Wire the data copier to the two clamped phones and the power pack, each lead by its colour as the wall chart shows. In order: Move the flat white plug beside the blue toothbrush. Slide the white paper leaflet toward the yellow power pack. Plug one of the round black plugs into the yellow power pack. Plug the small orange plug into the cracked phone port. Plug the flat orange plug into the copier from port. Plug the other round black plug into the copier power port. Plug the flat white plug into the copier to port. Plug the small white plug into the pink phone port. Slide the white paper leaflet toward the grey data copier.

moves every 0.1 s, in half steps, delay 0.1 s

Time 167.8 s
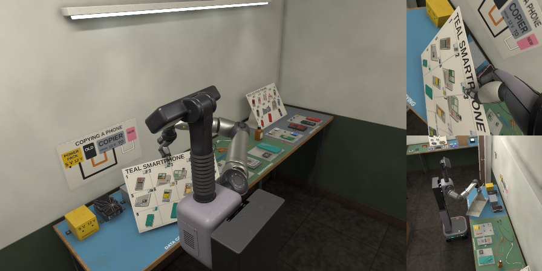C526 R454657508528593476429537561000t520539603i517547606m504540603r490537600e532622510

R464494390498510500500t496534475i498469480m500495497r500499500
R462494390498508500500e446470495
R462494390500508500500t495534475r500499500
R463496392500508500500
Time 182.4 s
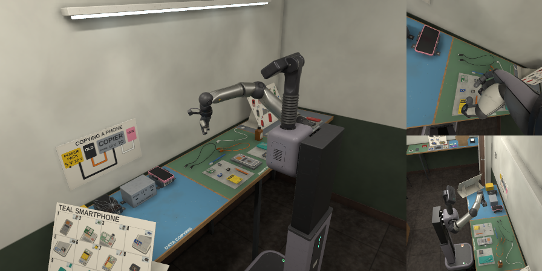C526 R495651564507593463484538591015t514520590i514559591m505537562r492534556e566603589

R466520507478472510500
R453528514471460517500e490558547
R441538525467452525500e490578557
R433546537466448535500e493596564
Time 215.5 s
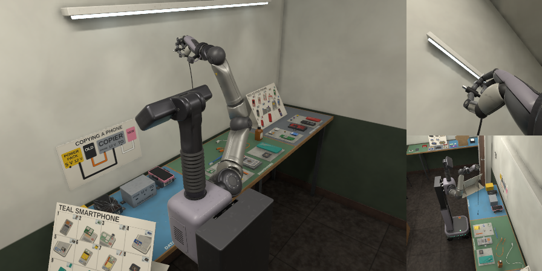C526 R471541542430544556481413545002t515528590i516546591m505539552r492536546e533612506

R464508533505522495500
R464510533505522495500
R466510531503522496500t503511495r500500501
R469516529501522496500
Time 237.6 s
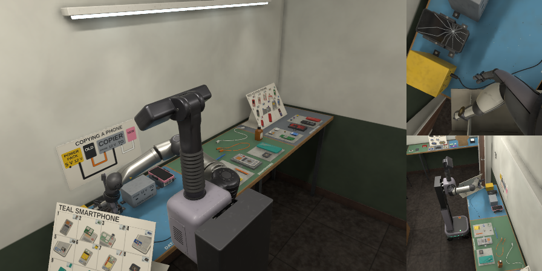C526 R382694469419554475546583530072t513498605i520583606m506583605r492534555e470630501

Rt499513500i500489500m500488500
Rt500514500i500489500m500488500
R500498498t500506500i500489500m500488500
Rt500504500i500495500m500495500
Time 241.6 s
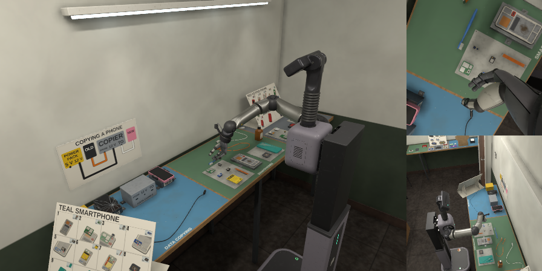C526 R506693582420554474546584530026t512520605i520558606m505559605r492534556e594630615

hold
hold
hold
hold
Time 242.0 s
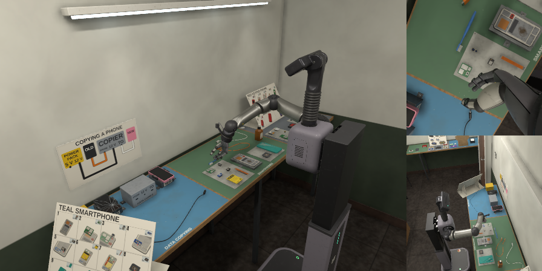C526 R506693583420554474546583530026t512520605i520558606m505559605r492534556e595630615

R502498500
R503500509504496499500
R503500521509490497500
R507502544517478495500
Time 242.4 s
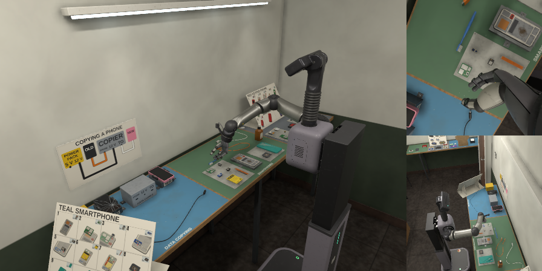C526 R506693584420554474546583532026t512520605i520558606m505559605r492534556e595629616

R509504566524466492500
R513506589532456489500
R515510604537450488500
R516512612541446487500
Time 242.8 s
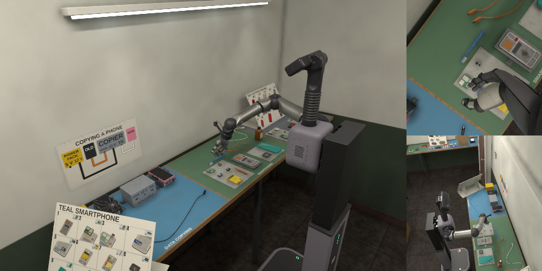C526 R508694596429563467541574553026t512520605i520558606m505559605r492534556e599630618

R515512614543444487500
R516514612543444487500
R516516612543444487500
R516518612543444485500
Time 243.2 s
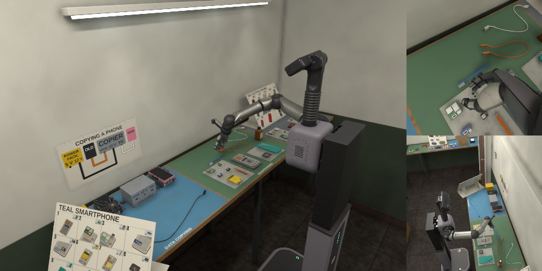C526 R511697614445575463525557578026t512520605i520558606m505559605r492534556e601630620

R516516612543444485500
R516518610543444487500
R516520608543444487500
R516522608543444487500
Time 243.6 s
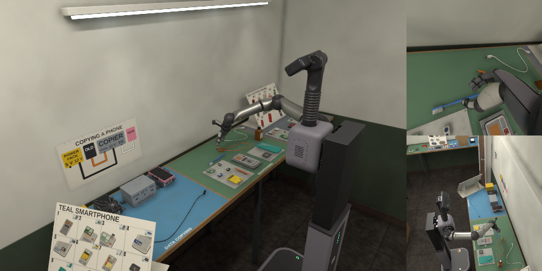C526 R514701635464588469499533594026t512520605i520558606m505559605r492534556e603632622

R516522608543446487500
R514522598538450488500
R512520585534456490500
R510514561526466492500
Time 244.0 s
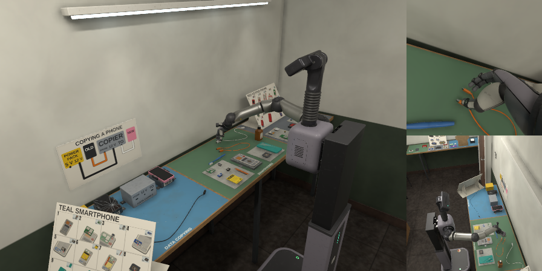C526 R518705655480596483469510594026t512520605i520558606m505559605r492534556e604637623

R508508540519478495500
R505504519
R501500506504496499500
hold
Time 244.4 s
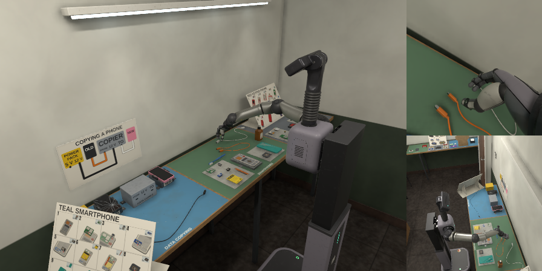C526 R519708664486599492454500589026t512520605i520558606m505559605r492534556e604640623

hold
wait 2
R501498496
R499502496t500501500i500499500m500499500
R499510496500502500500
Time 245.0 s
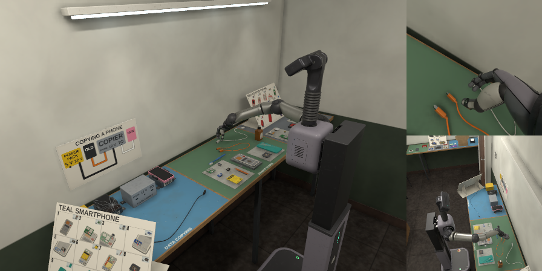C526 R519708664486599493453500588025t512520605i520558606m505559605r492534556e604640623

R495526493500504500500
R491542490500508500500
R491554490500508500500
R491556490502508500500
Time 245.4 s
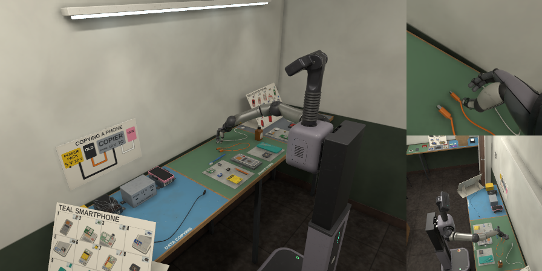C526 R518713664486599493456500590024t513521605i520558605m505558605r492534556e602642622

R493550493502506500500
R495542495
R497532495
R498522498
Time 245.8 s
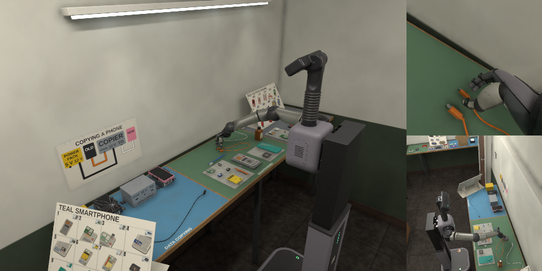C526 R517723663486599494459500591024t513521605i520558605m505558605r492534556e598649619

R500512498
hold
hold
Rt500505500i500495500m500496500
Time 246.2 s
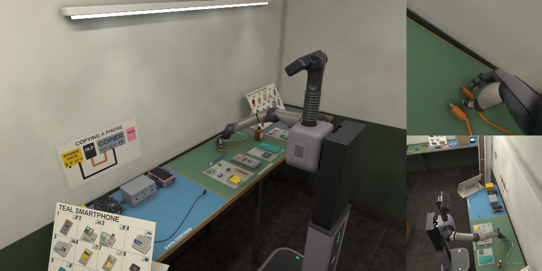C526 R517725663486599494459500591024t513521605i520558605m505558605r492534556e597650619

R499504496t500506500i500494500m500495500
Ri500494500
Rt500505500i500494500m500495500
R501504496t500505500i500494500
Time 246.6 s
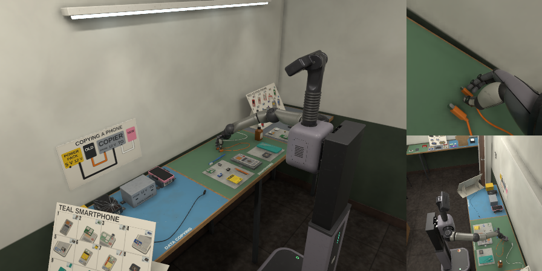C526 R517725663486599494459499591012t513527605i520551606m506553605r492534556e597651619

Rt500505500i500494500m500496501
Rt500506500i500493500m500496501
Rt500501499i500498499m500496500
Rt500500499m500495500
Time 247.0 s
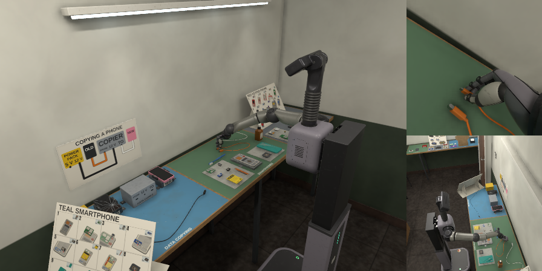C526 R517725663485599494459499591004t512531605i521546606m506550605r492534556e597651619

Rt501506499i499496499m499499500
Rt501511497i499494499m499499499r500500498
Rt501515496i498492498m499497499
Ri498492497m500496498r500500497
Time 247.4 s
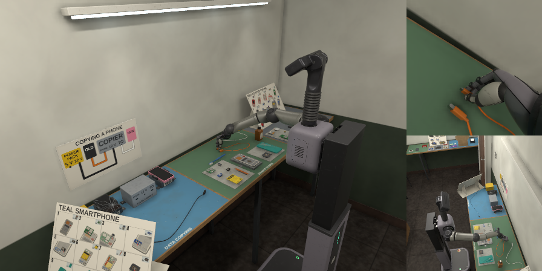C526 R517725663486599494459499591003t512531605i521545606m505549605r492534555e597651619

hold
Rt502514495i498491497m500495498r500500498
R501498496t503517493i497490496m499494497r500500498
R501490496t503518493r500500498
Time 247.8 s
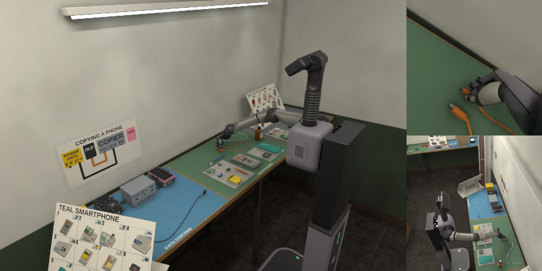C526 R517725663486599494459499591002t512532605i521545606m506549605r492534552e597651619

R501472496i496489495m499493497r500500498
R500450498t502515494i497490496m500494498r500500498
R503426496t502513496i498492497m500495499r500500498
R505408495502500502500m500495498r500501498
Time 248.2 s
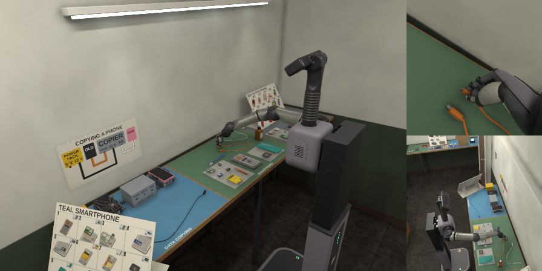C526 R517718663486599494459500591002t511532605i521545606m505549605r492534549e599646620

R506392491504500503500
R508380489506500503500t503513495i497492497r500501499
R510372489508500503500
R510368488508500503500t503515495i497491497r500501499
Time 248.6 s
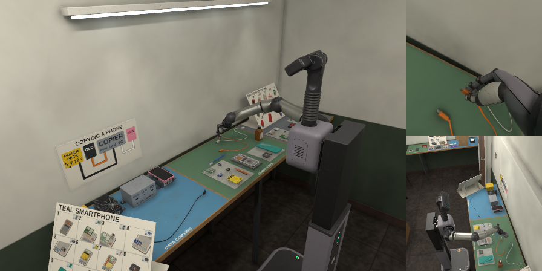C526 R518698662484599497459496591002t512532605i520545606m505549605r492535548e605632623

R510366488508500503500t503513496i498491497
R508366487508500503500e533442497
R508366487508500503500
R510366488508500501500t503514495i497492497
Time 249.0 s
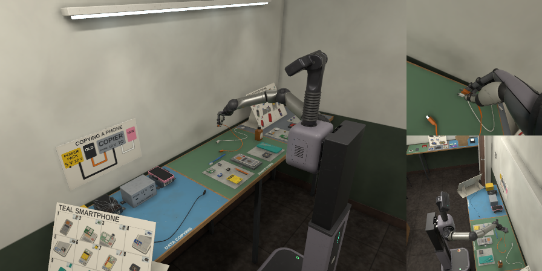C526 R519677660482598501459491591002t512531605i521544606m505549605r492536547e610623623

R510366488508502501500
R509366483510502504500
R507366481512504504500
R508366479513504506500
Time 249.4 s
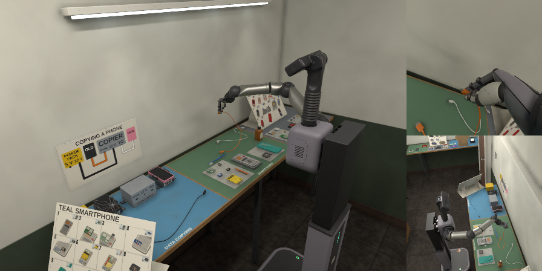C526 R521650658479598508461485591002t512532605i520545606m505549605r492536547e615612619

R508368479515506507500
R508368475517508507500
R512376467515510505500
R517386458513510504500
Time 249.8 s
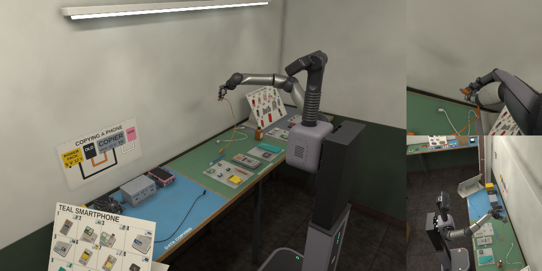C526 R522630656476596517465476590002t512532605i520545606m505549605r492536547e616605616

R528406440508510501500
R540424421504510501500
R552440405500512500500
R558452396498512500500t503515494i498491496
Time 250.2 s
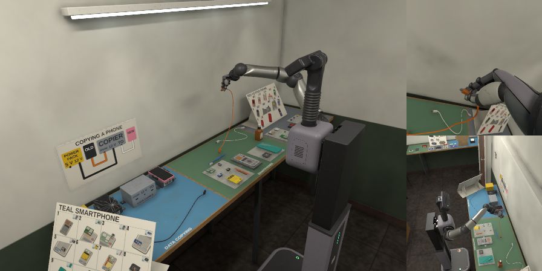C526 R529613643476594523472471591002t512532605i520545606m505549605r492536547e621595609

R557462400496512499500t503517494i498490496m500494497
R549470411494510497500t504518493i497489496m500493497
R536478431
R524486453496504497500
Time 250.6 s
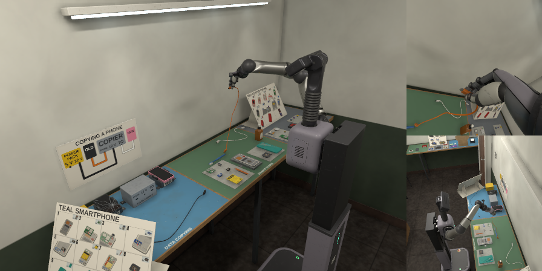C526 R538607627478595522477473594002t512532605i520545606m506548605r492536547e627589604

R513492474
hold
hold
hold
